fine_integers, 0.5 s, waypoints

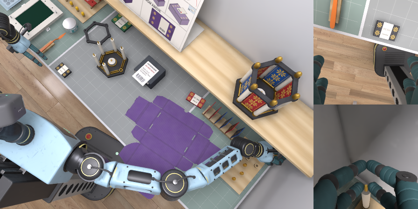R 479 -841 149, 34 -80 -50, -92 -39 0, 0, tips 19 -6 132, 19 8 131, -19 11 131, -19 -11 131. L 326 321 190, 0 0 -100, 0 -100 0, 112, tips 19 66 131, 19 -66 131, -19 -66 131, -19 66 131. Base. Camera 162 -431 1154, 24 14 -96, 50 -87 0
47881,-84061,14883,19362,-12819,11180,0,1868,-567,13162,1857,802,13134,-1857,1096,13129,-1857,-1051,13120,32613,32124,19000,-31410,-8,30,11170,1858,6607,13106,1857,-6613,13102,-1857,-6612,13102,-1857,6607,13104,0,0,0

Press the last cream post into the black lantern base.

47858,-84024,17366,19363,-12818,11180,0,1868,-163,12954,1857,362,12931,-1857,292,12946,-1857,-342,12921,32614,32125,18993,-31418,-9,14,11170,1858,6606,13106,1857,-6613,13102,-1857,-6612,13102,-1857,6607,13104,-13,14,-1
